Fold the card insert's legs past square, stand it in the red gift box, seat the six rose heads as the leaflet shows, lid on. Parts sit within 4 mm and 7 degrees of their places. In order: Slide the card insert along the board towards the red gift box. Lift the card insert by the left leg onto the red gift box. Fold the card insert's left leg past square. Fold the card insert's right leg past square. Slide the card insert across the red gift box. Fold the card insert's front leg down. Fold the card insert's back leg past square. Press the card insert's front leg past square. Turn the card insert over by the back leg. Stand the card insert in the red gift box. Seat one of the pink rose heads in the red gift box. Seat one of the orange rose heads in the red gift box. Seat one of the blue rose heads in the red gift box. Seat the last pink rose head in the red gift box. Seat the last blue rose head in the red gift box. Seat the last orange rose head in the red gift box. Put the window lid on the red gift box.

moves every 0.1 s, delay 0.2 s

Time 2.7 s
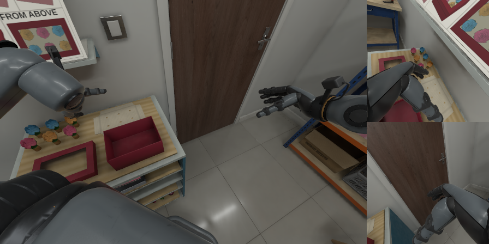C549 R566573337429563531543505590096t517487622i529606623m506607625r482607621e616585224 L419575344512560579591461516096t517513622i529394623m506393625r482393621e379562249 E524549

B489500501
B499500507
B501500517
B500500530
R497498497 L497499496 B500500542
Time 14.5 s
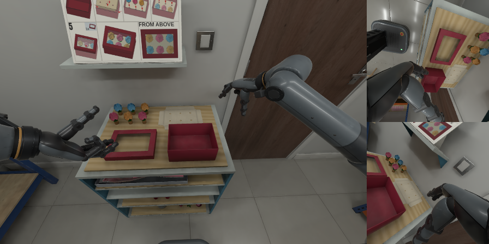C545 R550581363493599512447486584096t517487622i529606623m506607625r487540567e618571271 L447568317563504577483403519096t517513622i529394623m506393625r487460567e380576213 E498545

L522449516487503450500e501511526
L512453522482501450500e502511526
L504461530477500451500e502510527
L497470537473499454500e503507528
L493479543470497458500e502504528
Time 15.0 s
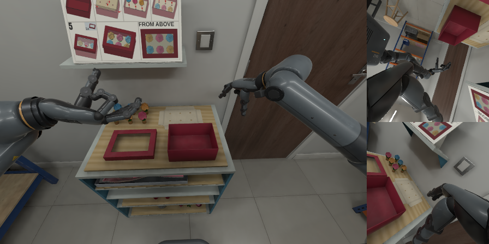C545 R550581363493599512447486584096t517487622i529606623m506607625r487540567e618571271 L460541327551469580416461538096t517513622i529394623m506393625r487460567e379580226 E498545

L491484547468495462500e501500528
L490490548467493465500e500495528
L491499548465491469500e499491527
L494512545463491475500
L498523539462492479500
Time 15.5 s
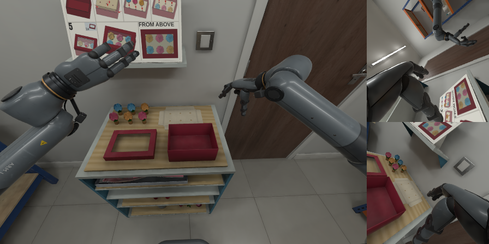C545 R550582363493599512447486584096t517487622i529606623m506607625r487540567e618571270 L456533348529489595413539531096t517513622i529394623m506393625r487460567e379580242 E498545

L501532532461492482500e501488522
L504539525461492486500e501488520
L507543515463493491500e501485519
L507544507464494493500e500487515
L506542500466494495500e500485514
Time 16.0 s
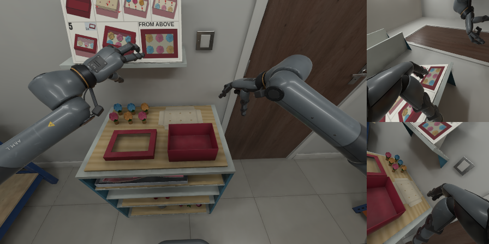C545 R550581363493599512447486584096t517487622i529606623m506607625r487540567e618571270 L455551369520552583436571471096t517513622i529394623m506393625r487460567e379573254 E498545

L505538494469495498500e500485512
L504532490472496500500
L503527487476496501500
L501523486479496502500
L501518486483497503500
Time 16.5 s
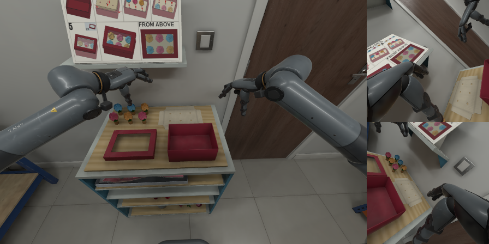C545 R550582363493599512447486584096t517487622i529606623m506607625r487540567e618571270 L458573365517588544444545430096t517513622i529394623m506393625r487460567e379566261 E498545

L500513488486498503500
L500510490489499502500
L500506493493499501500
L500502496
L500501498499500500500
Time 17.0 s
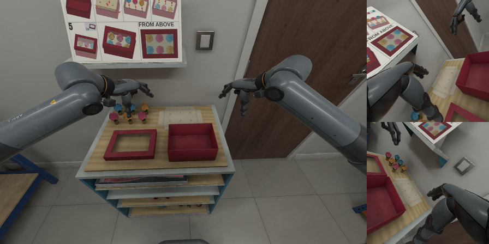C545 R550582363493599512447486584096t517487622i529606623m506607625r487540567e618571270 L458581358512597520446524419096t517513622i529394623m506393625r487460567e379562264 E498545

L499500500499500500500
hold
hold
R500501500 L501501500
R500506500e500506500 L500506500e499504500
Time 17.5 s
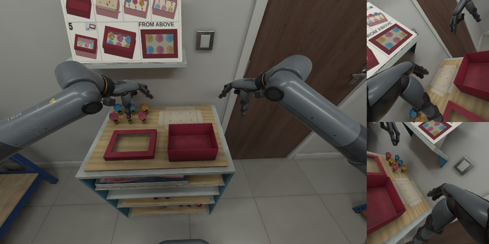C545 R550582363493599512447486584096t517487622i529606623m506607625r487540567e618571270 L457582357511598517447521418096t517513622i529394623m506393625r487460567e379561265 E498545

R500514500e500514500 L500514500e499512499
R500522500e500520499 L500522500e499519499
R500526500e500522498 L500526500e500522499
R500523500e500521499 L500523500e500521499
R500519500e500519500 L500519499e500519500
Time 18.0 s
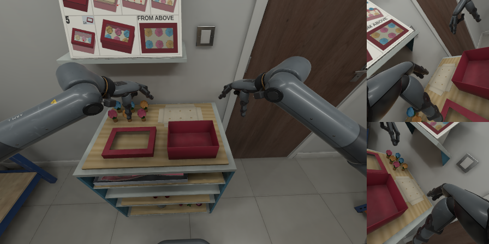C545 R550583363493599512447486584096t517487622i529606623m506607625r487540567e618570270 L458583357511598517447521418096t517513622i529394623m506393625r487460567e379560264 E498545

R500517500e500519500 L500517499e500519500
R500517499e500518500 L500517500e500518500
R500513500e500516501 L500513500e500516501
Re500509502 Le500509501
hold
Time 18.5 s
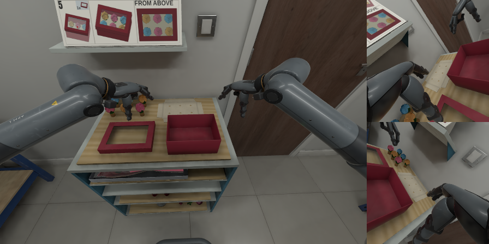C545 R550583363493599512447486584096t517487622i529606623m506607625r487540567e618572270 L458583357511598517447521418096t517513622i529394623m506393625r487460567e379562264 E498545

R500499499
hold
hold
R484503512499506498500t500504501i500497501m500496500
R468506525499511496500t500509502i499491501m500491500
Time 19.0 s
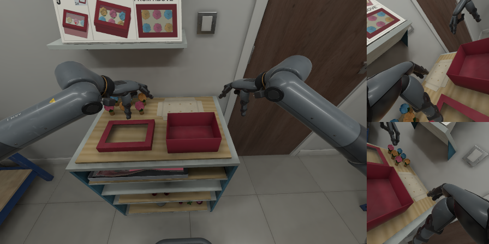C545 R550582363493599512447486584096t517487622i529606623m506607625r487540567e618571270 L457582357511598517447521418096t517513622i529394623m506393625r487460567e379561265 E498545

R459507531499512495500t500511501i499489501m500488500
R458507530499512495500t500512501i499488500m500488500 L499501501
R460507529500513495500t500512500i499489500m500488500
R461507529500513495500t500512500i499488500m500488500
R461509530500513495500t500512500i499488500m500488500
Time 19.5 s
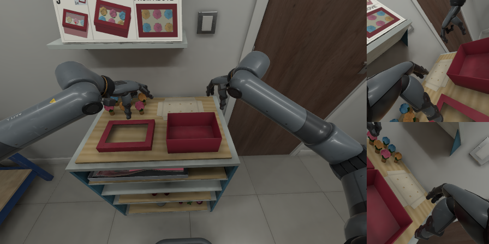C545 R534585376502600510464492593077t517500624i528593625m506594625r487540567e605572287 L458582357511598517447521418096t517513622i529394623m506393625r487460567e380561264 E498545

R463512530499513495500t500501500i500499500m500499500
R468520531499514494500t500511499i500496499m500495499r500500498
R476527531500514494500t499500500i500498500m500498500r500500499
R485533530500514495500t500504500i500495500m500495500
R492538528500514495500t500503500m500499500r500500501
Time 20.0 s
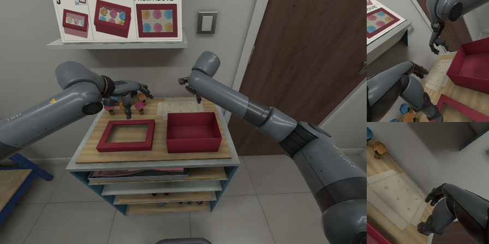C545 R517591390512599505485496599057t517511624i527583625m506584624r487540567e580570305 L458582357511598517447521418096t517513622i529394623m506393625r487460567e379561265 E498545

R496540526500513495500t501519497i499491499m500492498r500500499
R498538524500511495500t500501500i500499500m500498500r500500501
R499524515501507497500t500506500i500496500m500495500r500500499
R499510506501503499500t500491501i500503500m500502501r500500501
Ri500502500
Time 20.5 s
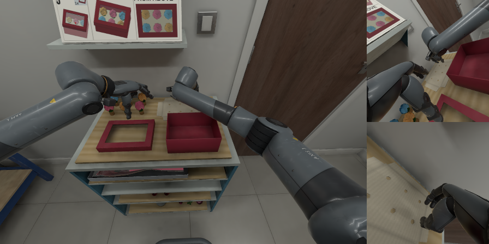C545 R513611406522597499510499600037t517523623i526575624m506576624r487540566e558570310 L458582357511598517447521418096t517513622i529394623m506393625r487460567e379561264 E498545

R501500500
hold
hold
R500508502
R501515504
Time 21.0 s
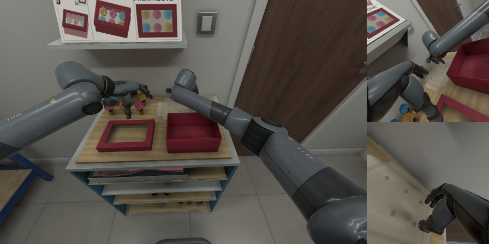C545 R513612407522597499511498599045t517516623i526577624m506577624r487540567e555570310 L458582357511598517447521418096t517513622i529394623m506393625r487460567e379561264 E498545

R501517503
R501514502
R500509500
R501506499
R506506498499501500500
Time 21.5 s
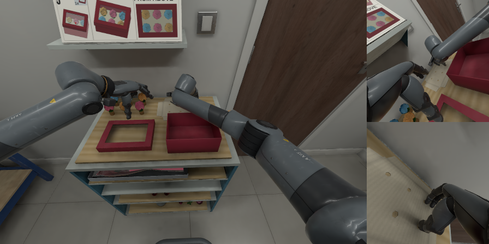C545 R513618408522597500511497599045t517516623i526576624m506577624r487540567e552572310 L458582357511598517447521418096t517513622i529394623m506393625r487460567e379561265 E498545

R513505496499503500500
R524505494499506500500i500500501e521504499
R532505491498508500500
R537505489498509499500
R539506489498509499500
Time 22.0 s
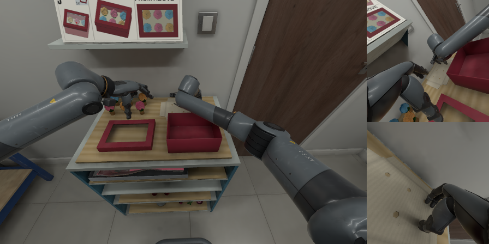C545 R519618407522598500516496599046t517516623i526578625m506577624r487540567e558573309 L458582357512598517447521418096t517513622i529394623m506393625r487460567e380561265 E498545

R538506490498509500500
R536506490498509500500
R537506489498510500500i500499500
R538506489498510500500
R536504489497509499500e521501493
